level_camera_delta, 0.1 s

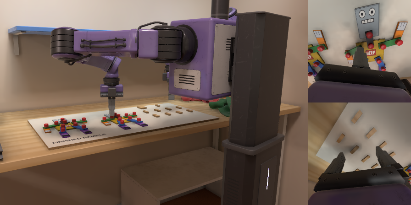R 90 235 1362, 0 100 0, -5 0 -100, 94. L -180 277 1157, 0 100 0, 98 0 22, 0. Base. Camera 321, 0 19 98, 100 -1 0

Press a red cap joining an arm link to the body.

R500500500 L499512499
